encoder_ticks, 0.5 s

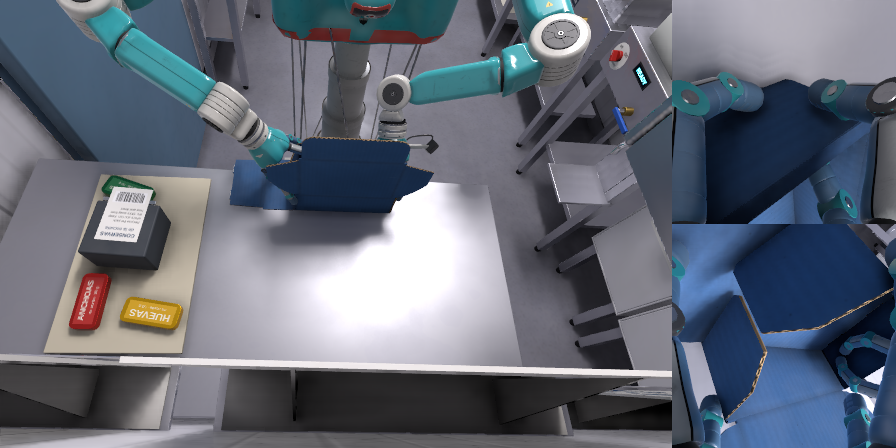R joints 55 62 -69 108 96 -47 -36, 430 -159 957, 6 60 -80, 10 79 60, 126, tips 0 -72 124, 75 0 122, 0 73 123, -74 0 123. L joints 80 25 -96 104 -144 79 149, 477 43 936, 64 1 -77, 59 63 50, 29, tips 0 28 121, 25 0 121, 0 -14 118, -10 0 121. Torso joints 533. Base. Camera 905 -158 1649, -44 10 -89, 6 99 8
2679,2750,1265,3278,3140,1519,1643,126,0,-72,124,75,0,122,0,73,123,-74,0,123,2963,2329,951,3231,411,2946,3747,29,0,28,121,25,0,121,0,-14,118,-10,0,121,533,0,0,2048

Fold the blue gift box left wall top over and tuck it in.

2670,2749,1264,3275,3145,1525,1636,126,0,-78,121,72,1,123,0,73,123,-72,0,124,2963,2327,950,3229,410,2948,3748,42,0,28,123,28,0,123,0,-27,123,-28,0,123,533,0,0,2048
